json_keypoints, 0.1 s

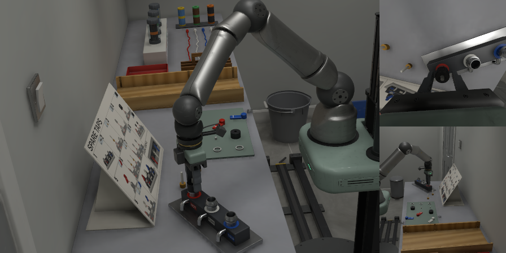R 506 287 893, 0 0 -100, -32 95 0, 45. Base. Camera 488 1516 1710, 1 -89 -46, -100 3 -8
{"arm": {"points": [505.9, 286.3, 1013.0, 516.0, 255.7, 892.9, 495.3, 317.5, 893.1]}, "base": [0.0, 0.0, 0.000]}

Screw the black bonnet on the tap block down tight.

{"arm": {"points": [506.0, 286.6, 1013.0, 509.6, 274.8, 893.0, 501.8, 298.8, 893.1]}, "base": [0.0, 0.1, 0.000]}
